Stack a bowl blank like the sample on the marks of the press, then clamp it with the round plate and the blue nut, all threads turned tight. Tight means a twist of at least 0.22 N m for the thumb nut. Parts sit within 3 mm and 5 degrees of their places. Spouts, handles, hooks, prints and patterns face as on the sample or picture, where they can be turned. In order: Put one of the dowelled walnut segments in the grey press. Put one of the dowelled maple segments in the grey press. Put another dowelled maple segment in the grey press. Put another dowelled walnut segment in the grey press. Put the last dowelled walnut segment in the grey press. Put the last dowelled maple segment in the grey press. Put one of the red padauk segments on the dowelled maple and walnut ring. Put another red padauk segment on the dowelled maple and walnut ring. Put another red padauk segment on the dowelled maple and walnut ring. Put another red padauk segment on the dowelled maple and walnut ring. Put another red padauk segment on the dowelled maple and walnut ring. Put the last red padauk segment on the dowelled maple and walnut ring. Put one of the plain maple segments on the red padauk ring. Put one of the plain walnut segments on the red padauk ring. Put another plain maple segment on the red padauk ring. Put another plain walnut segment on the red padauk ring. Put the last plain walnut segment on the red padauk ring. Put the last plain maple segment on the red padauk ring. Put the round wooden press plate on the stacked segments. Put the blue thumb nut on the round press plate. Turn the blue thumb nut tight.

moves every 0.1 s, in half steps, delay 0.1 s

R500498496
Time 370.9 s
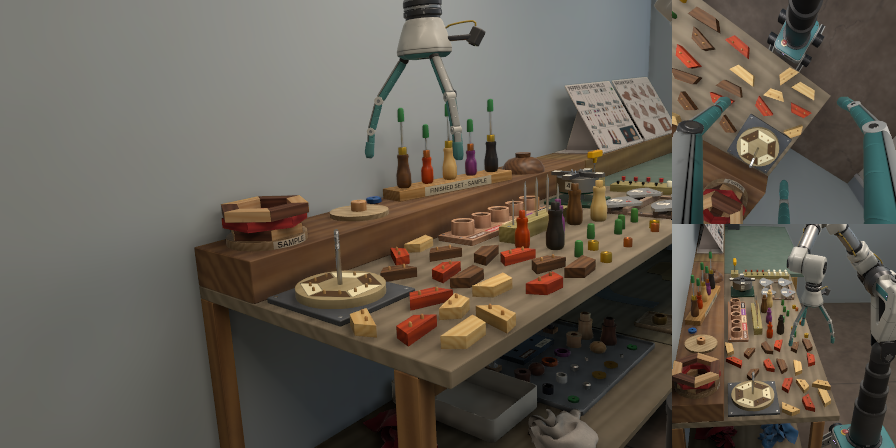C513 R537529495500600500434500425175t500404700i583548700m417548700e613427531

B500505501
B500517504
B501534507
B501548510
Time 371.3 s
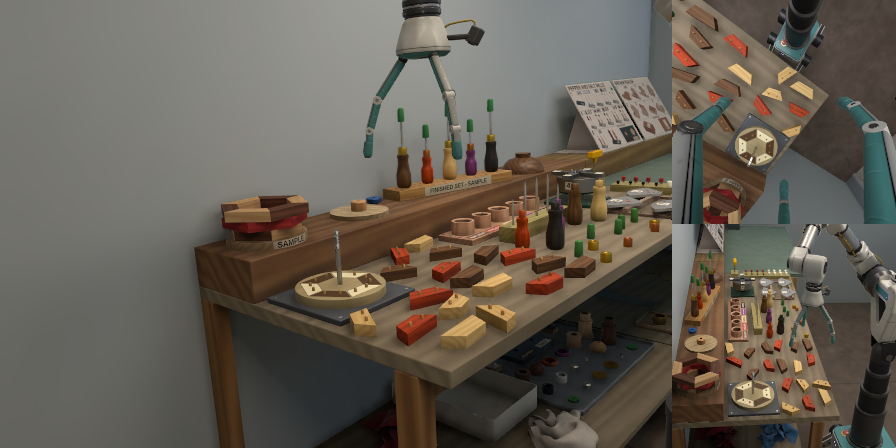C513 R534529491499600499435499424175t500404700i583548700m417548700e607427526

B501556512
B501556512
B501549511
B501534508
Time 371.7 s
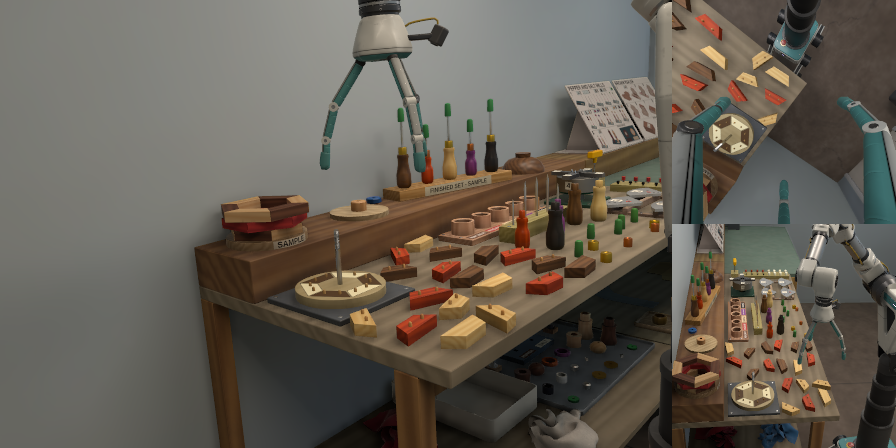C513 R514530466501600500438501422175t500404700i583548700m417548700e589427507

B500516504
hold
hold
hold
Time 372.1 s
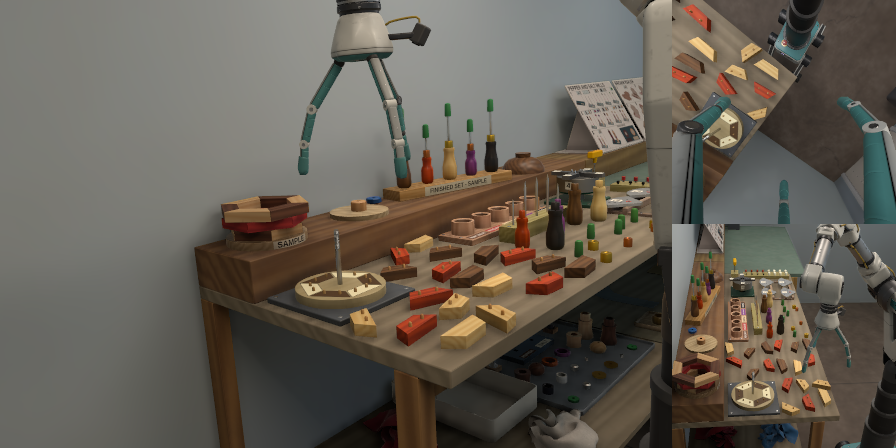C513 R513529465500600500438500422175t500404700i583548700m417548700e589426507

hold
hold
hold
hold
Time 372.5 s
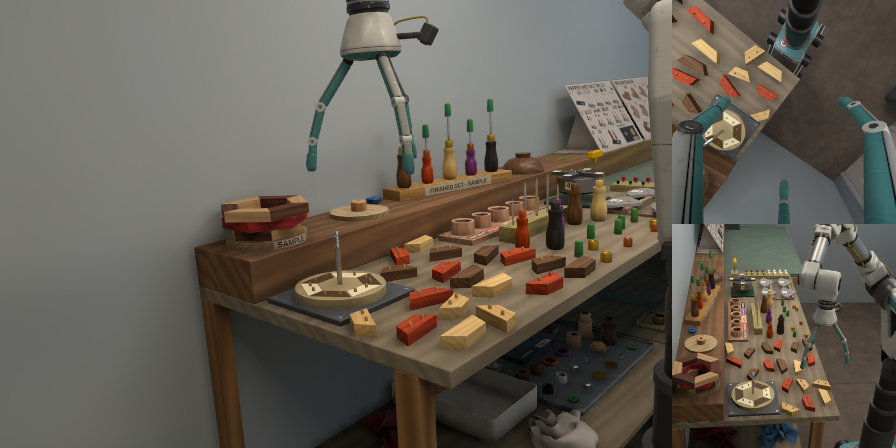C513 R513529465500600500438500422175t500404700i583548700m417548700e587427505

hold
hold
hold
R516508512500494500500t500504500i497498500m503498500 B500500500
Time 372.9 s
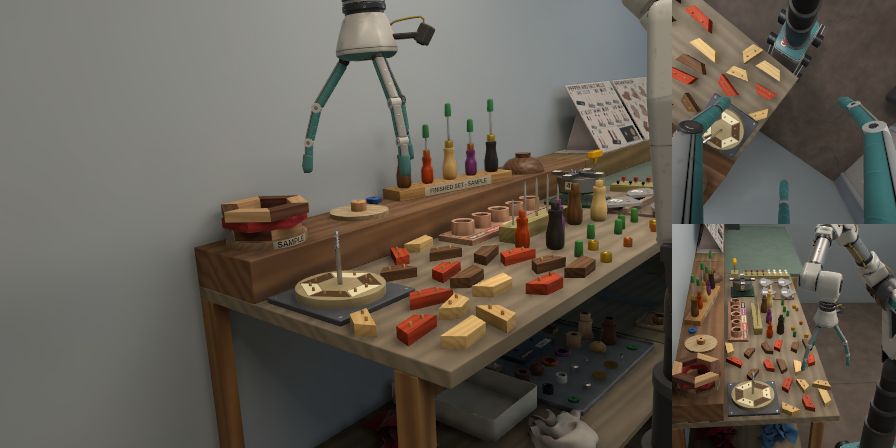C513 R513529465500600500438500422175t500404700i583548700m417548700e587427505

R532520527500488498500t500509500i492495500m508495500
R551534545498482498500t500512500i490494500m510494500
R563542557498478498500t500511500i490495500m510495500
R571546565498476498500t500511500i490495500m510495500
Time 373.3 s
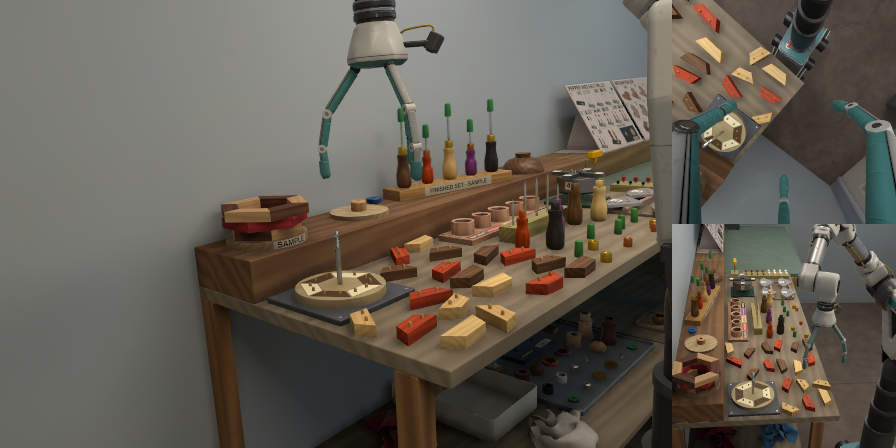C513 R519534471501600499445500417152t500417700i572541700m428541700e591428512

R573548567500474496500t500511500i491495500m509495500
R573550567500472496500t500511500i491494500m509494500
R573550567500472496500t500511500i491494500m509494500e544544589
R573550567498472496500t500511500i490494500m510494500e548556597
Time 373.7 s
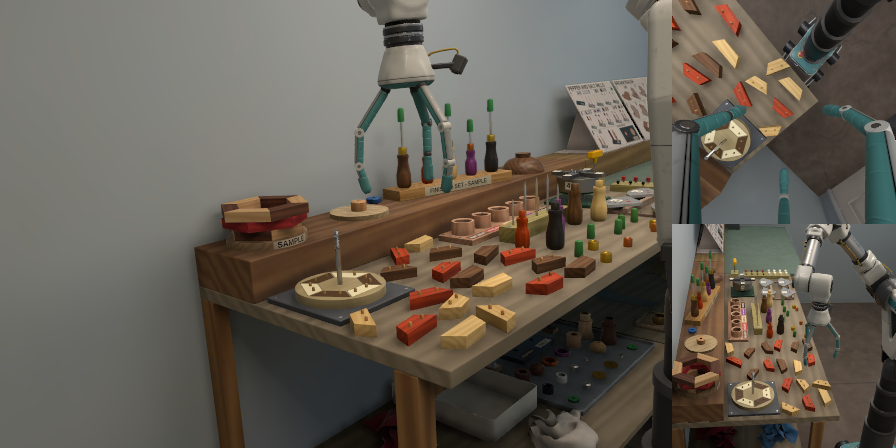C513 R533543483503600498460500408120t500434700i558533700m442533700e599431525

R573548569498474496500t500511500i490495500m510495500e550570603
R573548569500474496500t500511500i490495500m510495500e554572597
R573548567500474496500t500511500i490494500m510494500e558578593
R573548567502474496500t500511500i490494500m510494500e561578585
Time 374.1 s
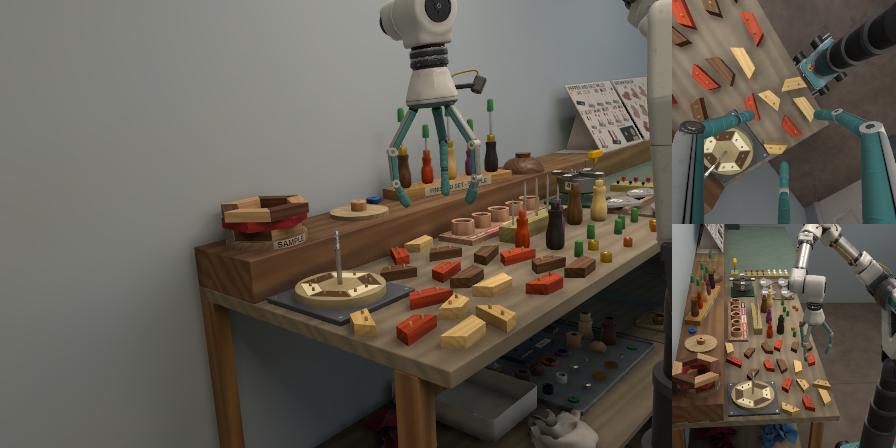C513 R543550494505600498472499404094t500447700i546527700m454527700e608442541

R573550567500472496500t500512500i490494500m510494500e567584581
R573550567500472496500t500512500i490494500m510494500e571576569
R573550567500472496500t500503499i496498499m504497499e575576561
R573548567502474496500t500515497i481489496m519489496e581578557
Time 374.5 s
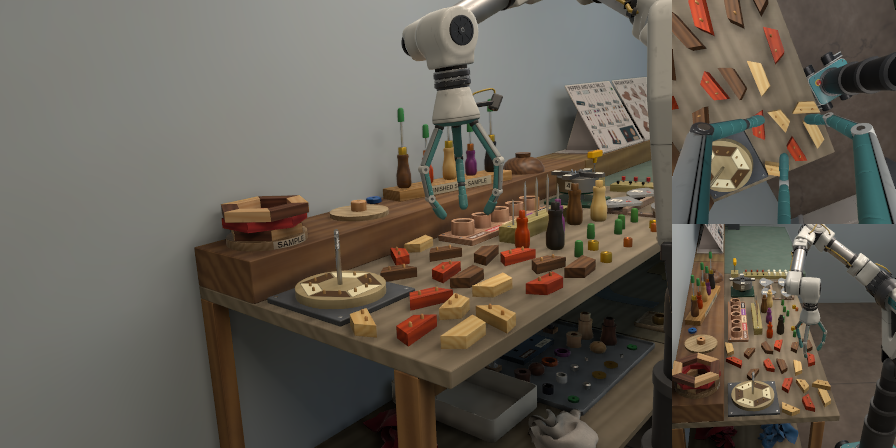C513 R555559505507600498487499401067t500461700i535520700m465520700e619455553

R573548567502474494500t500503500i497498500m503498500e583578551
R573548567502474496500t500510499i489493498m511494498e587584544
R573548567502474496500t500495502i506503502m494504502e591578536
R573548567502474496500t500496501e597576530
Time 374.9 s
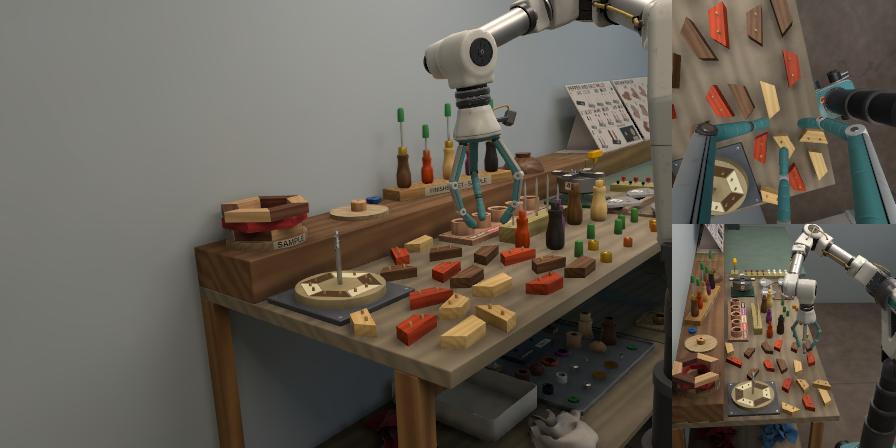C513 R567567517509600500502499400045t500469699i525514698m475514698e633468561

R573548567502474496500e596578522
R573548567502474496500
R573548567502472496500
R573548565502472496500e598568500
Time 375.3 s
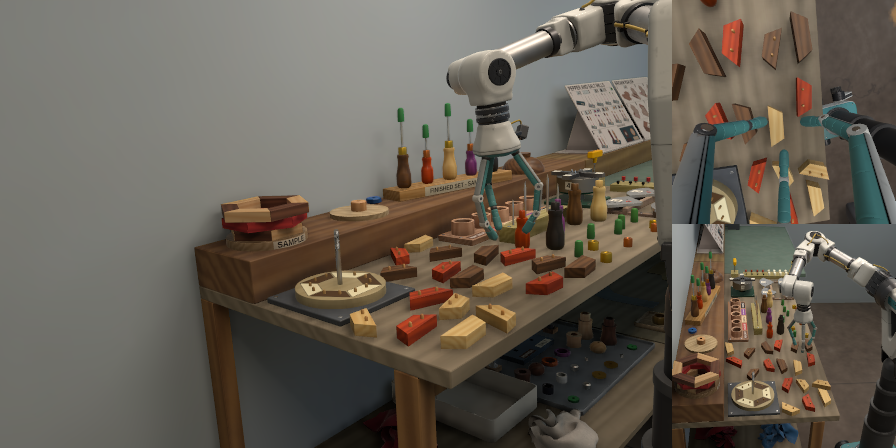C513 R579575529511599501517500401058t500464700i531517700m469518700e649479564

R573548565502472496500e598566494
R573548567502474496500
R573548567502474496500
R573548567502474496500
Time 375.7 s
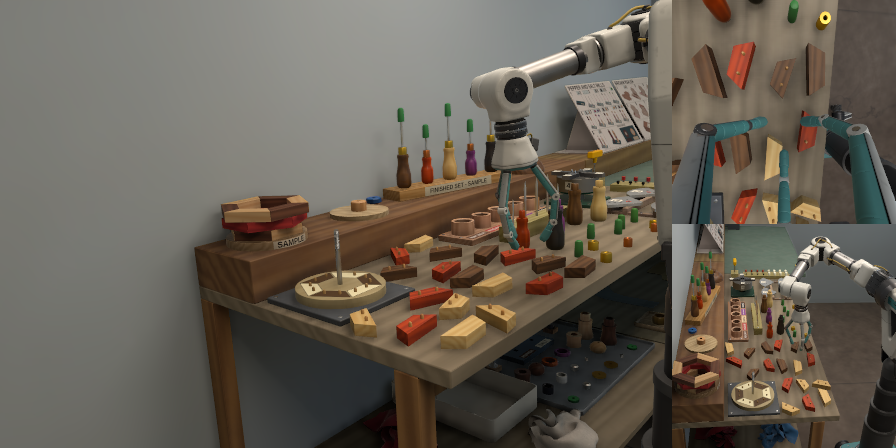C513 R593584541512599504534499406058t500464700i531517700m469518700e665489562

R571548563504474496500e590550474
R563542557504476496500
R553534545504480496500
R535520529502488498500
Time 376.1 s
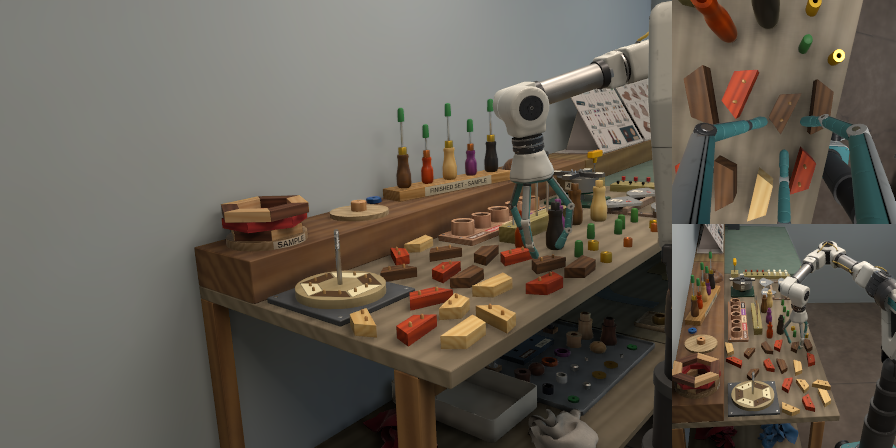C513 R603591551513599507546500411058t500464700i531517700m469518700e677496559

hold
hold
hold
hold
hold
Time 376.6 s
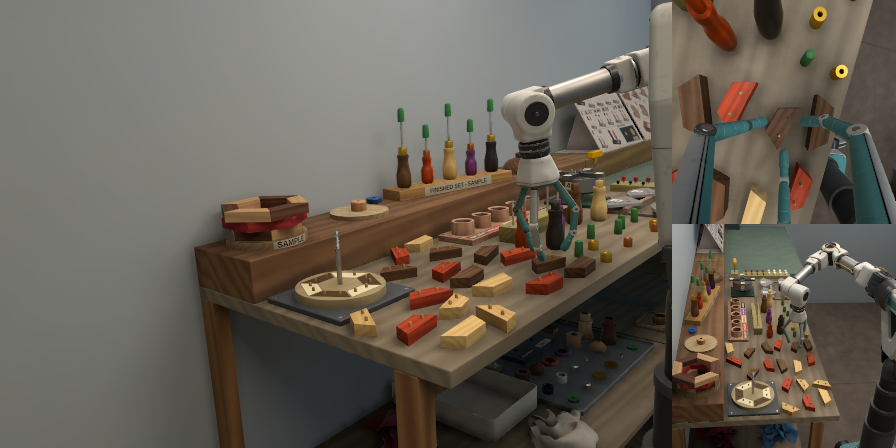C513 R605592552514599507547500412058t500464700i531517700m469518700e679497558

R500496496
R500494494
hold
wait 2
R498514496
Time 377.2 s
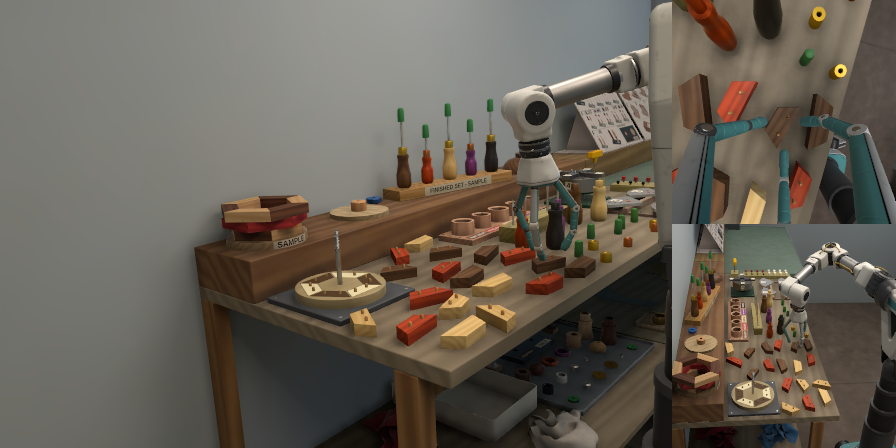C513 R605592552514599507547500412058t500464700i531517700m469518700e679497558

R498530496
R498540496
R498538496
R500526498
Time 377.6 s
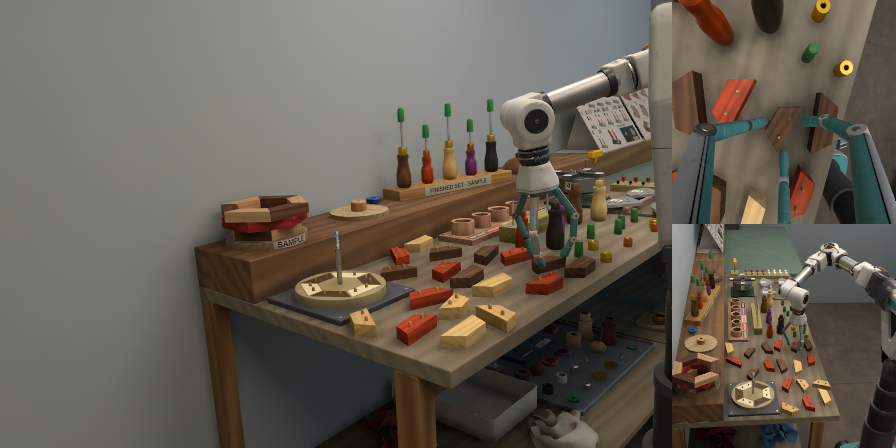C513 R604598552514599507547500412058t500464700i531517700m469518700e677497559

hold
hold
R500498496
hold
hold
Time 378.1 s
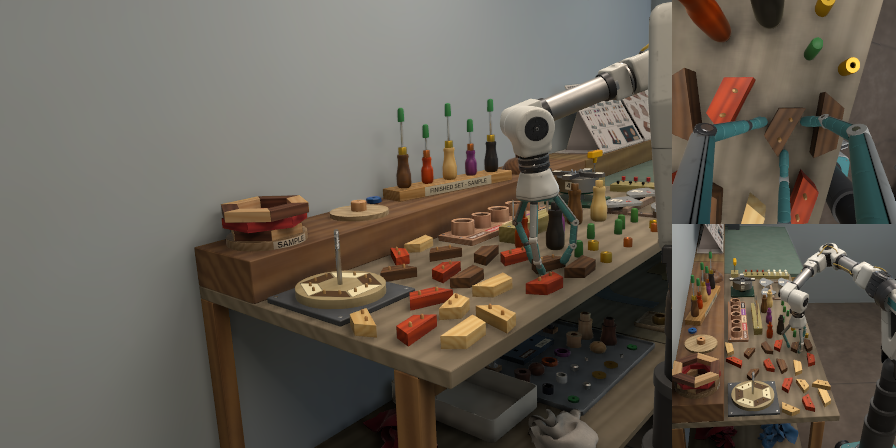C513 R604599552514599507547500412058t500464700i531517700m469518700e677498559

Rt500505500i495498500m505497500
hold
Rt500505500i495498500m505497500
Rt500505500i495497500m505497500
Rt500506500m505497500
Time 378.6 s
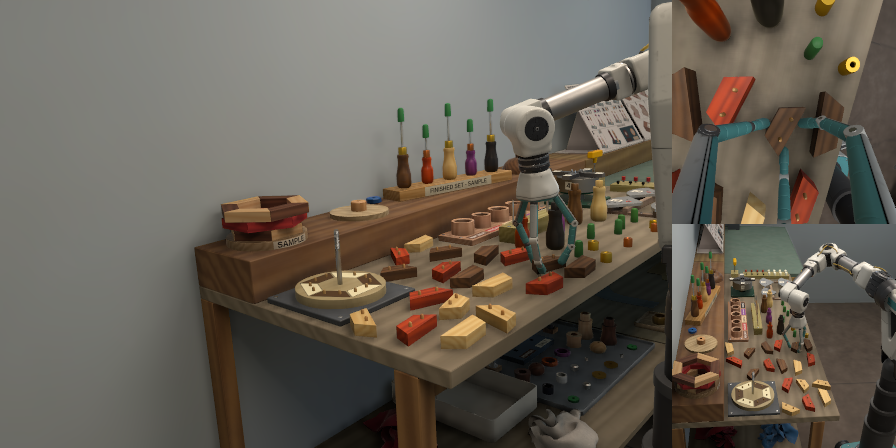C513 R604599552514599507547500412046t500470700i525515700m475515700e677498559

Rt500500499i496497500m505497500
Ri495496500m500499500
R500498498
Rt500500501i499498499
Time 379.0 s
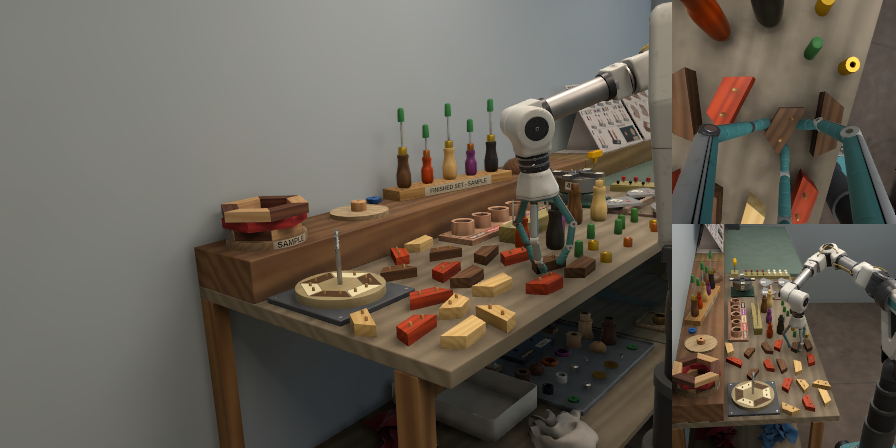C513 R604599552514599507547500412042t500468699i520513700m477514700e677498559

Rt500505499i496496498m507495498
Rt500509498i491494497m512492497
Rm510493497
Rt500510498i494493498m504495499
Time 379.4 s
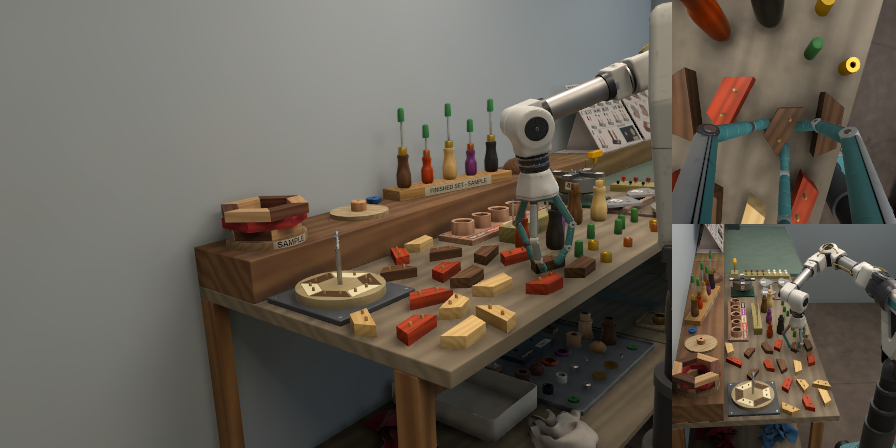C513 R604599552514599507547500412035t500469699i516512699m483512699e677498559

Rt500508498i498493499m501495499
R500494496i499493499m500494499
R500492496
R498480498500498500500i499492498m500493499
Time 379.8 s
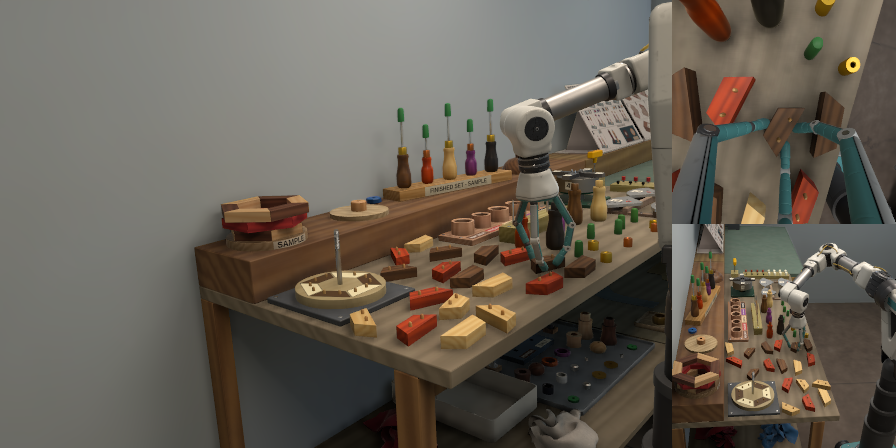C513 R604599552514599507547500412034t500469699i516511699m484511698e677498559

R496464500500496500500
R478450506500482500500t500509498i500492499m500494499
R446444515500458500500
R414448526500430498500
